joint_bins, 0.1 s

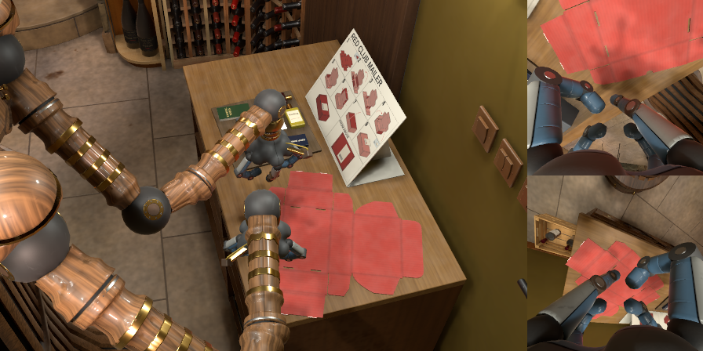R joints 53 60 -106 118 54 -82 8, 545 -110 961, 8 15 -98, 47 87 17, 15, tips 0 0 179, 34 0 132, 0 35 132, -34 0 132. L joints -58 47 83 94 -48 -98 60, 665 156 937, 0 1 -100, 0 -100 -1, 15, tips 0 0 179, 34 0 132, 0 -34 132, -34 0 132. Torso joints 513. Base. Camera 223 -916 2329, 24 60 -77, 93 -37 0

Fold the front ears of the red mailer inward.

128 128 128 128 128 128 128 20 128 128 128 128 128 128 128 128 128 128 128 128 128 128 128 128 128 128 128 20 128 128 128 128 128 128 128 128 128 128 128 128 128 126 124 128
